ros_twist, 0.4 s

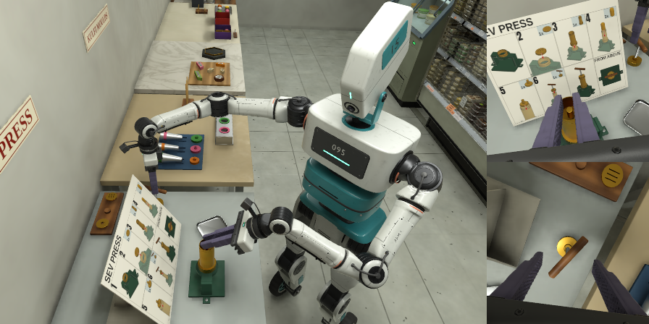R 515 -537 127, 0 0 -100, -44 -90 0, 85. L 571 -130 205, 50 -65 -57, -80 -60 -1, 17. Base. Camera 999 428 1103, -55 -54 -63, -73 68 5

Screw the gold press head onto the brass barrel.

right_twist: {linear: {x: 0.000, y: 0.000, z: 0.000}, angular: {x: 0.00, y: 0.00, z: 0.00}}
right_gripper: {position: 0.085}
left_twist: {linear: {x: -0.002, y: 0.000, z: 0.036}, angular: {x: 0.00, y: 0.00, z: 0.00}}
left_gripper: {position: 0.017}
cmd_vel: {linear: {x: 0.000, y: 0.000}, angular: {z: 0.000}}
